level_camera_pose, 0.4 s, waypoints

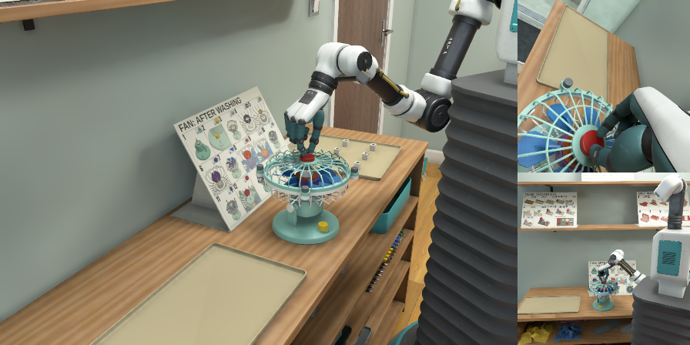R 105 412 1051, 0 100 0, -76 0 -65, 3, tips 15 33 124, 16 59 125, 7 43 74, -10 40 66, -22 39 59. Base. Camera 627, -1 41 91, 100 2 0
R526603513500600500424500435003t500500500i500500500m500500500r500500500l500500500 B500500500

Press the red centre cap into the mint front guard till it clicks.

R526604513500600500424500435000t501510497i502491497m499500497r500501497l501500498
